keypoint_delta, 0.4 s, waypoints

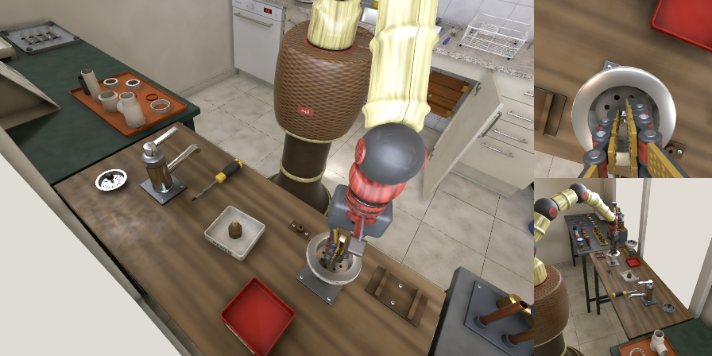R 175 501 257, 0 100 -1, -95 0 30, 7. Base. Camera 621, 5 73 68, 100 -6 0

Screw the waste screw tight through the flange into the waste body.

R500509500493501502507501498 B500500500
